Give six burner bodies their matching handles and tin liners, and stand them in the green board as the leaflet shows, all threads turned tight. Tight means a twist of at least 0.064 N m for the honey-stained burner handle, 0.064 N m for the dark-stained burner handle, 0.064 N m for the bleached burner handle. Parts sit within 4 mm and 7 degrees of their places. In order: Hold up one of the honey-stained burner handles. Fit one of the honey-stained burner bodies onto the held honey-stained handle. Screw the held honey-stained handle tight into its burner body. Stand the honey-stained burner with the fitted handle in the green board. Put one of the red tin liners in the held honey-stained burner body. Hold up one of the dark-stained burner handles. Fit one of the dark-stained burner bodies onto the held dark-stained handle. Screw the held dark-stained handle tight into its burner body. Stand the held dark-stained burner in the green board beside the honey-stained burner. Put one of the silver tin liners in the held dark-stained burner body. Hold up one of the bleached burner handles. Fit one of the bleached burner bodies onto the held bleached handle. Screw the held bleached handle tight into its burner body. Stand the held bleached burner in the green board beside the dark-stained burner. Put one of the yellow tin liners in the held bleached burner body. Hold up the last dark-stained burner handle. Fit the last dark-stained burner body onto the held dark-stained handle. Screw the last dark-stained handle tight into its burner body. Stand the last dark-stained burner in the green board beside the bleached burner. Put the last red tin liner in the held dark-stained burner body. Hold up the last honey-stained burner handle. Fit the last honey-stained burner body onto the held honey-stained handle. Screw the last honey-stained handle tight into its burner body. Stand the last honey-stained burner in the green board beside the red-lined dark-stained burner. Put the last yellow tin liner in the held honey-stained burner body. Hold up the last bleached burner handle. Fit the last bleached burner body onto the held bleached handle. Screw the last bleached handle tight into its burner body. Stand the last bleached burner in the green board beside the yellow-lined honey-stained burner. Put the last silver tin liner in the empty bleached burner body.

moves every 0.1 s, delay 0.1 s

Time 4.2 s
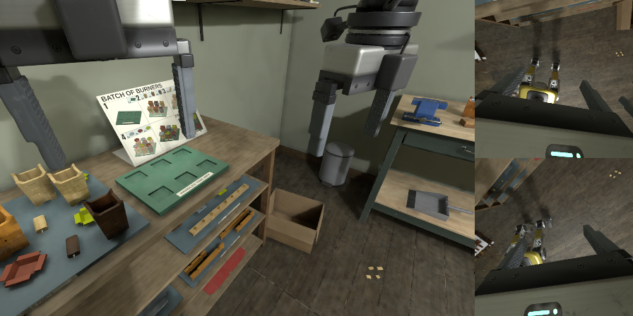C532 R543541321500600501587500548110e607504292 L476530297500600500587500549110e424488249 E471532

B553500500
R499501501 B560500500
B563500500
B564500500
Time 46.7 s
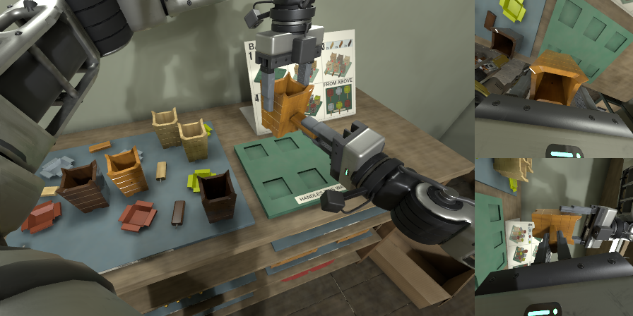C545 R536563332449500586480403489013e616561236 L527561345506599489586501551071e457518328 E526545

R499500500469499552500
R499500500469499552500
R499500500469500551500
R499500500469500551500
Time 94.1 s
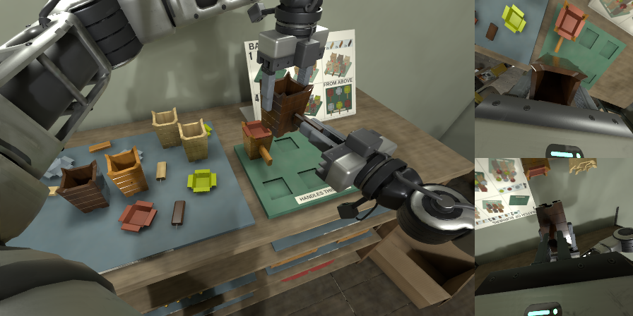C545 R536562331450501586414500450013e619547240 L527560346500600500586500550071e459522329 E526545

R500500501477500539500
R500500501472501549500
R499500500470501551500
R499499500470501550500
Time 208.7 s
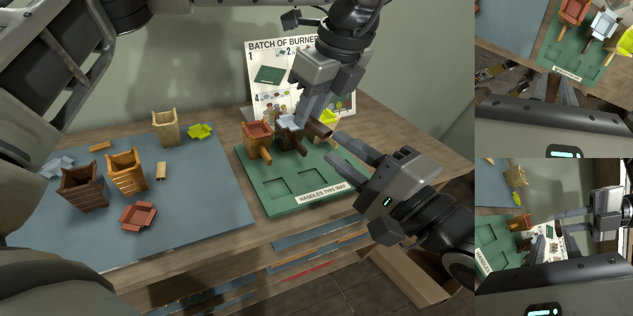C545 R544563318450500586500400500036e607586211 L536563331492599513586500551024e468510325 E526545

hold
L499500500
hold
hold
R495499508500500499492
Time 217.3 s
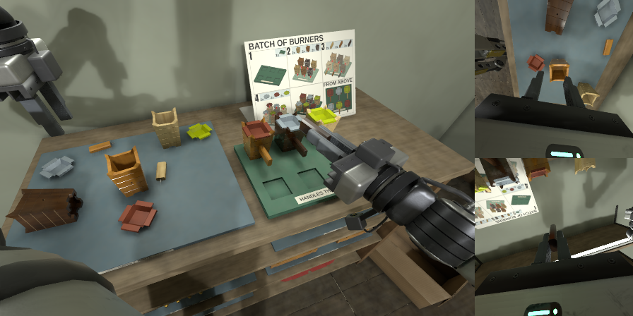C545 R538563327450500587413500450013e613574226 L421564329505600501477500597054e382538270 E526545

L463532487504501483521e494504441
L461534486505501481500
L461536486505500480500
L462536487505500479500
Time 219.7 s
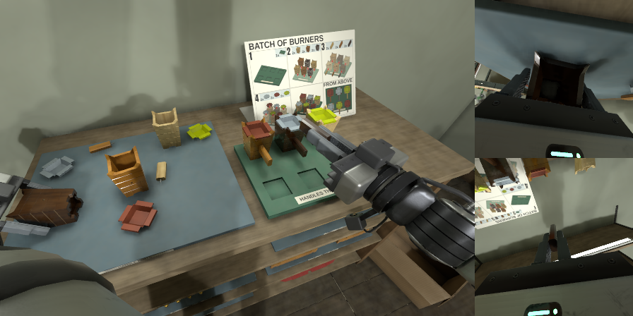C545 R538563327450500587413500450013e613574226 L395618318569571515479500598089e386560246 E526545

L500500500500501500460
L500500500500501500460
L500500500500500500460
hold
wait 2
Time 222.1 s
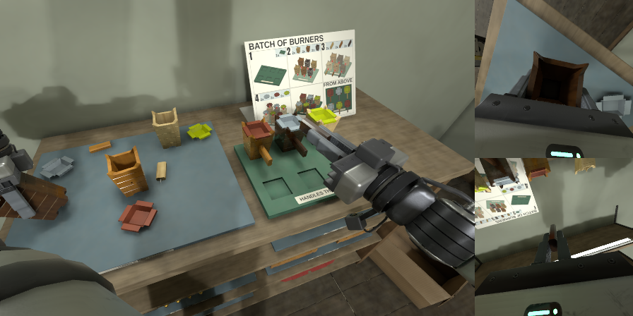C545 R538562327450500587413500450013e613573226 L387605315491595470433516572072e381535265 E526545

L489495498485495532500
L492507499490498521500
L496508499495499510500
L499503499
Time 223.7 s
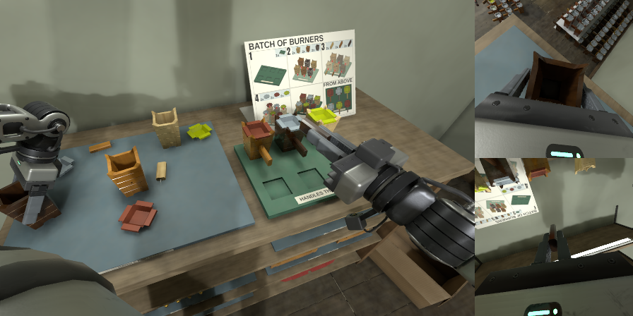C545 R538563327450500587413500450013e613574226 L382609314458576451424501566096e385534281 E526545

hold
L500497500501500499500
L503485503506500494500
L506472506514500488500
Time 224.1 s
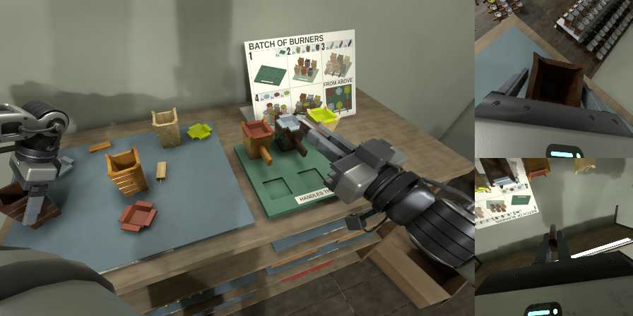C545 R538563327450500587413500450013e613574225 L383607315461579453425501566096e384534277 E526545

L507466508524500480500e488506444
L507467508531500474500e491513431
L504473505529500475500e498519439
L501478501522500481500
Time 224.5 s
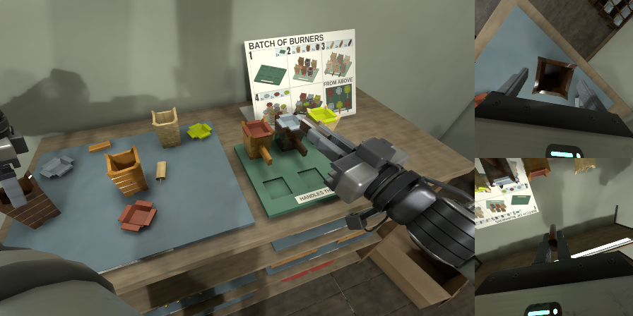C545 R538562327450500587413500450013e613573226 L385592318491599489425500566096e381538253 E526545

L500488500512500489500
L500497500504499496500
hold
L500501500500500500500
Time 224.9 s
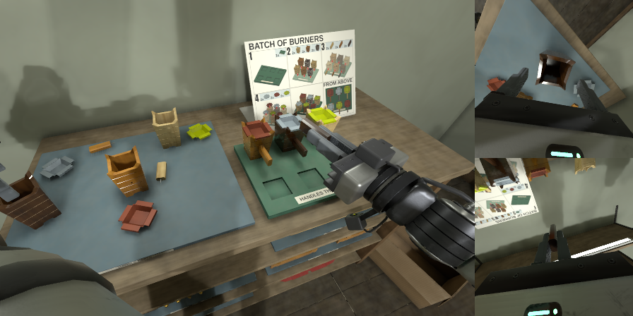C545 R538563327450500587413500450013e613574226 L385590318500600500424500565096e381541246 E526545

hold
L500500500
L500502500500500500497
L500513500500500500497
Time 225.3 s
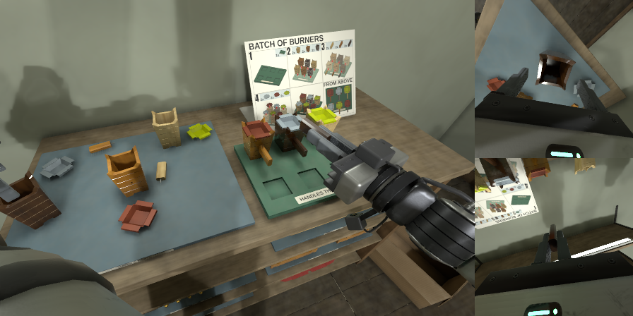C545 R538563327450500587413500450013e613574226 L385590318500600500425500566096e381541246 E526545

L500526500
L500531500e501505501
L500529500e501506502
L500522500500500500500
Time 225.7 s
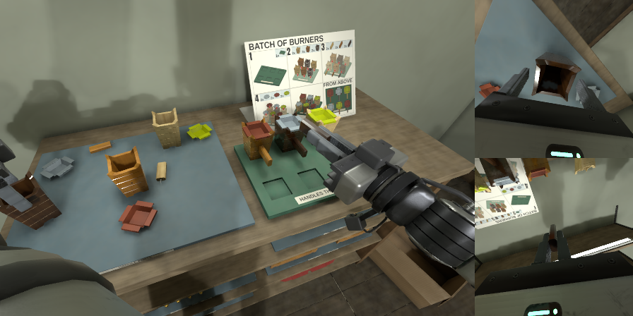C545 R538563327450500587413500450013e613574226 L386601318501600500425500566093e382542246 E526545

L500514500
L501507500
hold
L500500500
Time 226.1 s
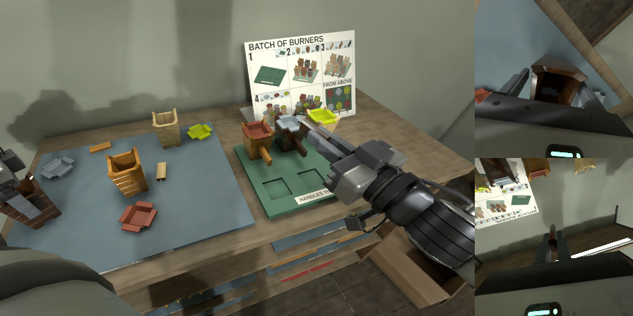C545 R538564327450500587413500450013e613574225 L386607318500600500425500566093e382543246 E526545

L499499500500500500460
L500500500500500500460
L500500500500500500460
L500500500500500500490
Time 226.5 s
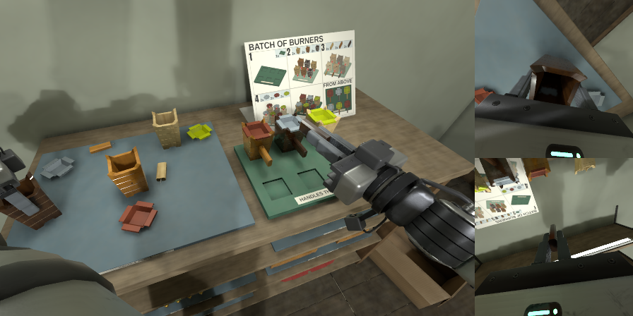C545 R538563327450500587413500450013e613574226 L386606318500600500425500566071e382543246 E526545

L500500500500500500490
L500500500500500500490
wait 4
L500481500
L501462500e499495498
L508448501500504500500e499496502
L516445504500509500500e498488508
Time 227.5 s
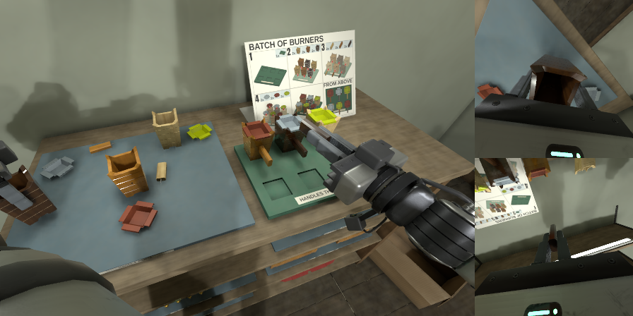C545 R538563327450500587413500450013e613574226 L386598318500600500425500566071e382541246 E526545

L534453509499515500500e497482518
L551468512499519500500e498492529
L560479515500522500500e500499538
L563486516500524500500e502498543
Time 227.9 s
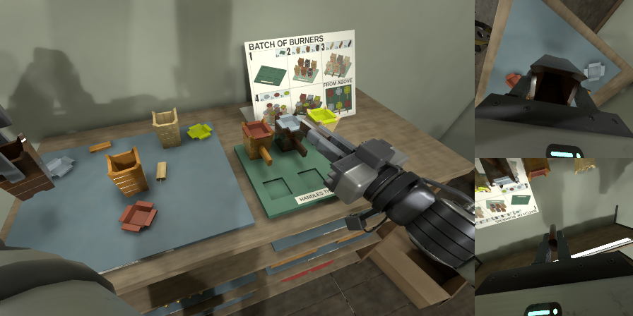C545 R538563327450500587413500450013e613574226 L402578322500600500442500582071e381537257 E526545

L564489516500525500500e504494547
L564490515500525499500e510493552
L563491515499526499500
L563490516500526499500
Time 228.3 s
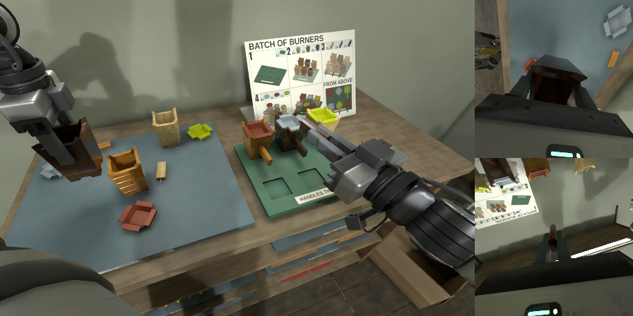C545 R538563327450500587413500450013e613574226 L426574328500600499471500596071e383535273 E526545

L564490515500527499500
L564490515500527500500
L564490515500527500500
L563490516500527499500
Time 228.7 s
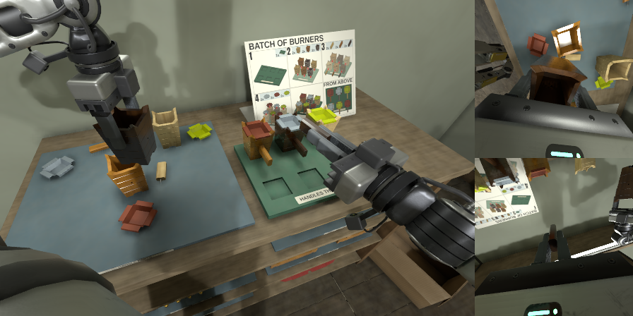C545 R538563327450500587413500450013e613574226 L453569334499600499511501599071e394530298 E526545

L563490516500527499500
L564490515500526499500e553487539
L564491515501525499500
L564491516501525499500
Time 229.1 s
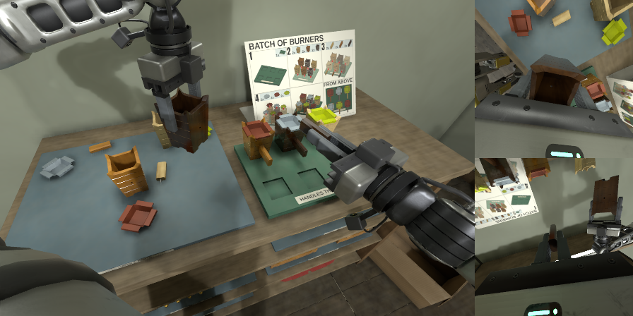C545 R538563327450500587413500450013e613574226 L481565341499600498549502587071e415526317 E526545

L564492516501524500500
L563493516500522500500
L559495514500519499500
L553497510501516499500
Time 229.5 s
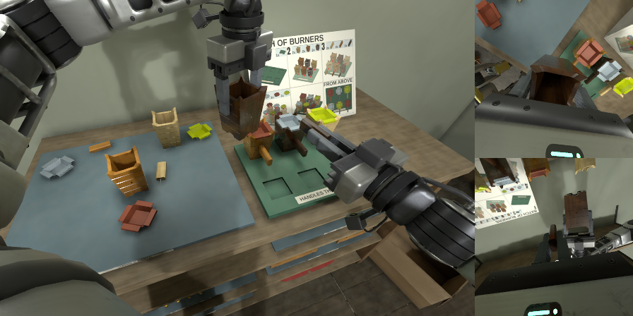C545 R538563327450500587413500450013e613574226 L508562347499600499576502565071e441522327 E526545

L540499500501511499500
L527500491501506500500
L513500492
L504499497
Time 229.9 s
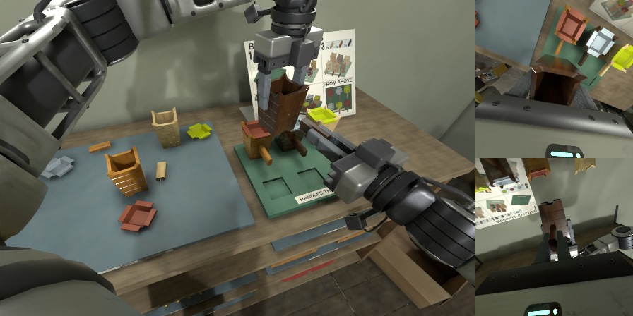C545 R538563327450500587413500450013e613574226 L526561347499600499586501551071e459521328 E526545

L499499500
hold
R500500501
R499500505500499500500
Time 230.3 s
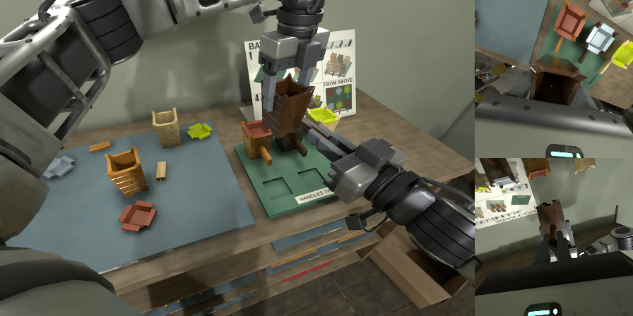C545 R538563327450500587413500450013e613574226 L527561347499600500586501550071e459521328 E526545

R499501508499498500500
R498500508
R497501507 L500500500
R497500505
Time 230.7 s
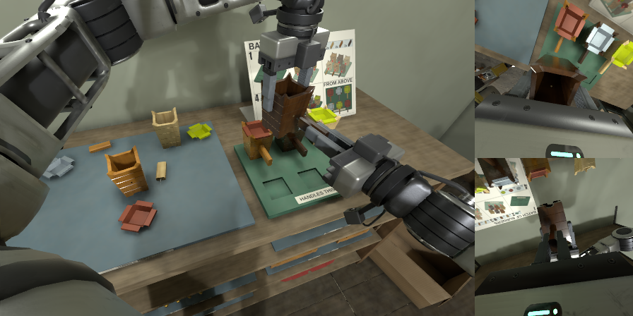C545 R538563330449501586414499449013e613572229 L527561347499600500586501550071e459521328 E526545

R497500504
R499500503
R500500501498500503500
R500500501488500520500
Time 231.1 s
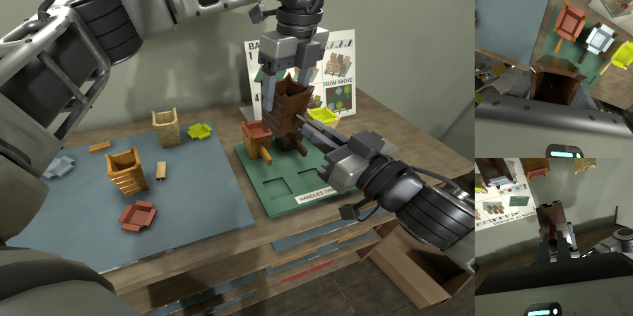C545 R537563331449501586414499449013e612572230 L527561347499600500586501551071e459521328 E526545

R500500501477501539500
R500500501471501548500
R500500501470501550500
R500500501470501551500e482523494
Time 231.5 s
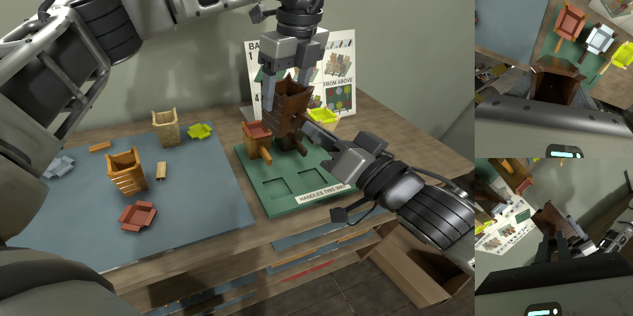C545 R537563331449501586427448456013e610577229 L527561347499600500586501551071e459521328 E526545

R500500501470501551500
R500500501470501550500e476524494
R500500501470500550500
R499500501470501550500
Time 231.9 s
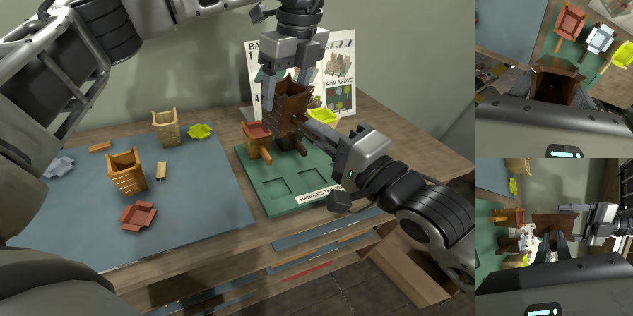C545 R537563331449500586486401492013e602586226 L527561347499600500586501550071e459521328 E526545

R499500501470501550500e464527496
R500499501470501550500
R500499501470501551500
R500499501470501551500
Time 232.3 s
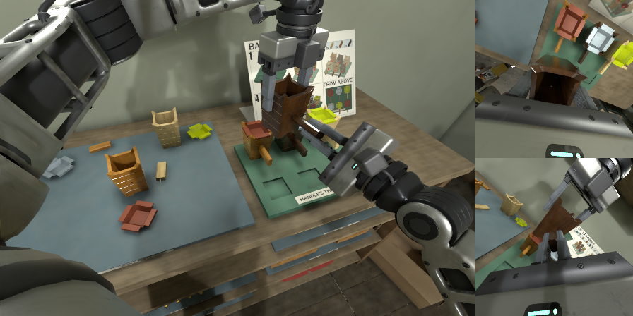C545 R537563331449501586562431537013e585598224 L527561347500600499586501550071e459521328 E526545

R500500501470501550500
R500500501470500550500e453513502
R500500501470501551500
R499500501470501551500 L500500499500501500500
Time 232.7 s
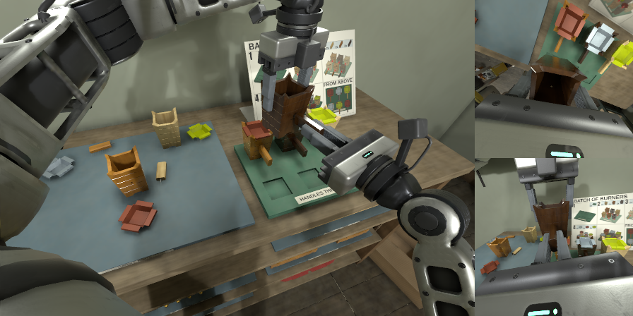C545 R537563331448500586586499552013e571603224 L527561347500600499586501551071e459521328 E526545

R500499501470501550500e469502504
R500499501470500550500e486500503
R500500501470500550500e495500502
R500500501470500551500e499500501
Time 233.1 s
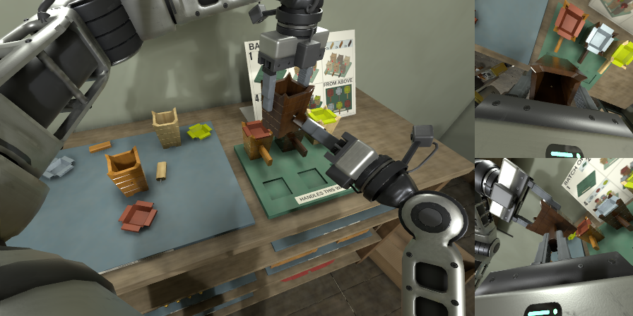C545 R537563331449501586557575533013e558604225 L527561347500600499586500551071e459521328 E526545

R500500501470500551500e503500501
R500500501470500550500e501500501
R500500501470500550500e500500501
R500500501470501550500e502499500
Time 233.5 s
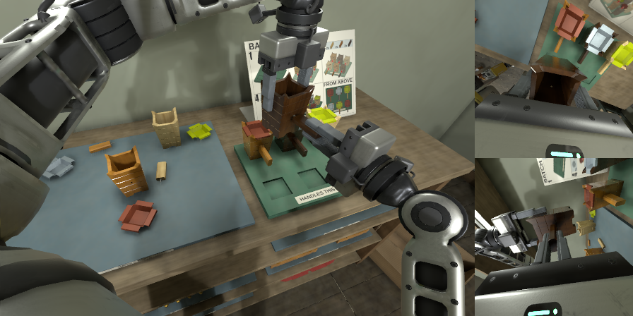C545 R536563331449501586488599492013e557604225 L527561347500600500586501551071e459521328 E526545

R500500501472501547500e503500500
R500500501482500530500
hold
R500500501499500502500
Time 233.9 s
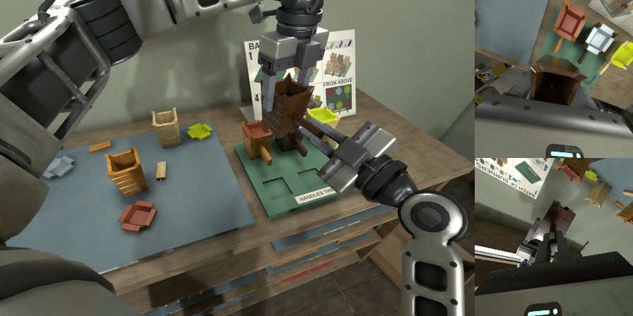C545 R536563331449501586434564460013e557604225 L527561347499600500586501551071e459521328 E526545

Re503499500
hold
hold
R500500501500500500521
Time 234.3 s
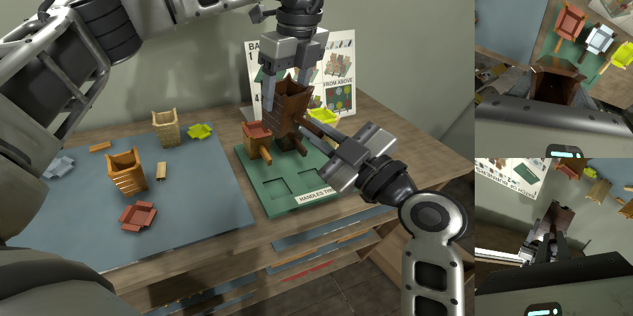C545 R536563331449500586434564460013e558604225 L527561347499600500586501551071e459521328 E526545

hold
hold
hold
R500500500502500496500
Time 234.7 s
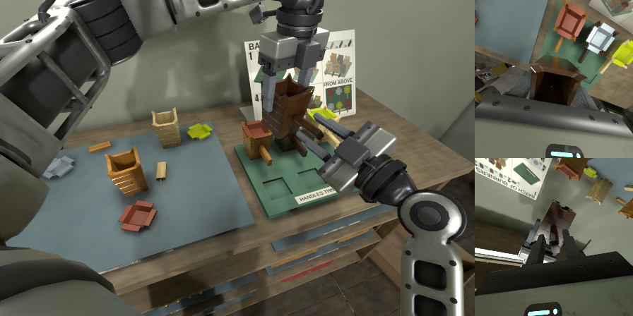C545 R536563332449500586434564460034e558604225 L527561346499600499587501550071e459521328 E526545

R500500500513500478500
R500500500524500459500
R500500500530500450500
R500500500531499448500
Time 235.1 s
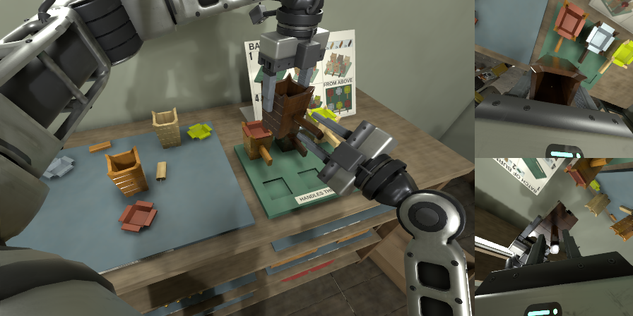C545 R536563332449501586466592479034e570603225 L527561347500600499587501550071e459521328 E526545

R499500500531499448500
R500500500531499448500
R500501500531499448500 L500500500
R500500500531500448500
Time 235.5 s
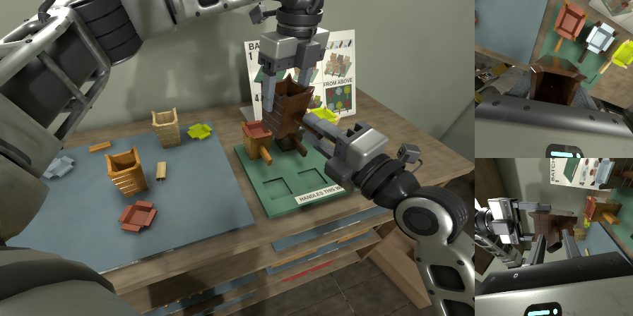C545 R536563332449501586541588524034e589596225 L527561347500600499587501550071e459521328 E526545

R499500500531500448500
R499500500531499448500
R500500500530499448500
R500500500530499449500
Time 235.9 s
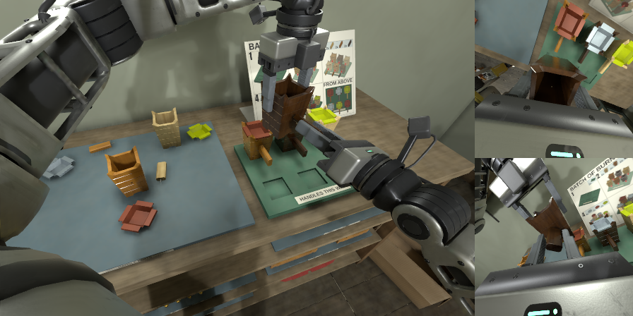C545 R536563332449501586585518550034e602586227 L527561347500600499587501550071e459521328 E526545

R499500500531499449500
R500501500531500448500
R500500500531500448500
R500499499531499449500
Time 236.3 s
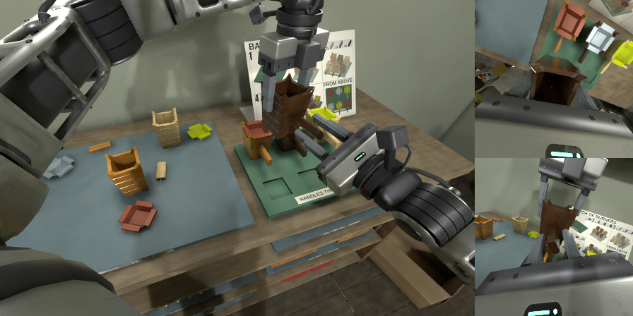C545 R536563332449501586570443542034e607579229 L527561347500600499587501550071e459521328 E526545

R500500500530499449500
R500501500530500449500
R500500500531500448500
R500500500531499448500
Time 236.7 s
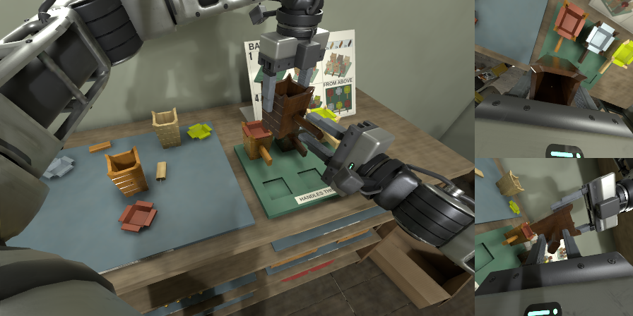C545 R536563332449501586506400504034e613571232 L527561347500600499587501550071e459521328 E526545

R501500500531499449500
R500500500531500449500
R500500500531500449500
R500499500530499448500
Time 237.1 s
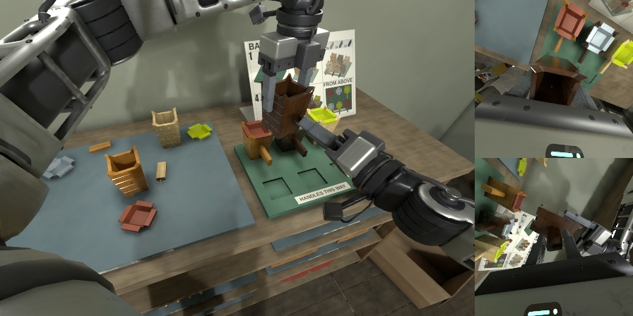C545 R536563332449500586430441459034e617560236 L527561347499600499587501550071e459521328 E526545

R500500500530499448500
R500500500531500449500e504468512
R500500500531500449500
R500499500528499452466
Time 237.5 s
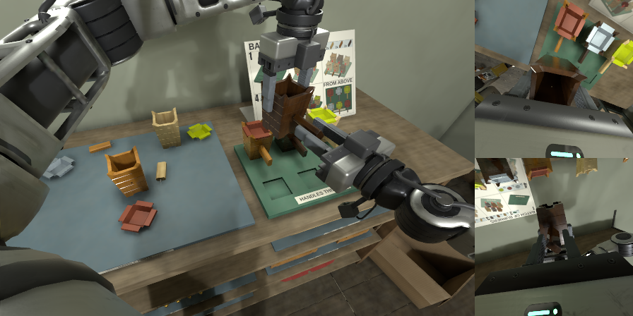C545 R536563332449500586417527451034e619546241 L527561347499600499587501550071e459521328 E526545

R500500500518499470500
R500500500507500489500
hold
R500500500497500504500
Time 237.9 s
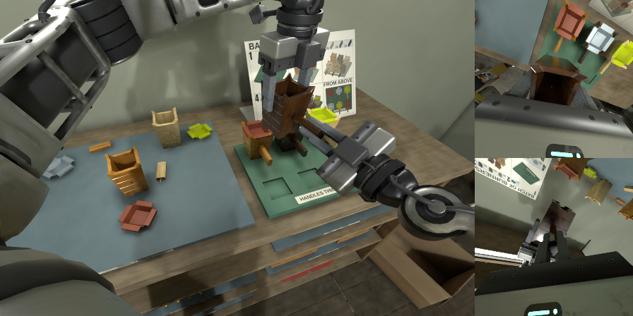C545 R536563332449500586435565461013e619542242 L527561347500600500586501550071e459521328 E526545

R499500500486500522500
R500501500475500541500
R500501500470500550500
R500500500469500552500
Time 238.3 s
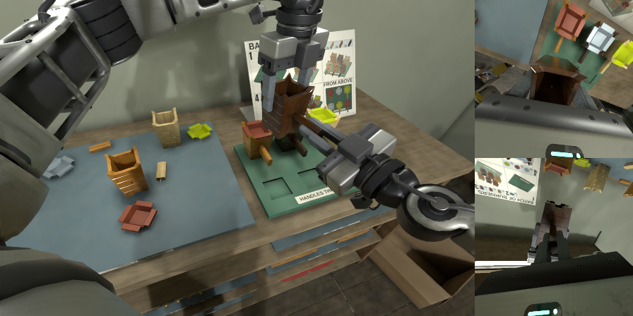C545 R536563332449501586419533452013e619547240 L527561347500600499586501550071e459521328 E526545

R499500500468500552500
R499500500469500551500
R499500500469500551500
R499500500469500552500
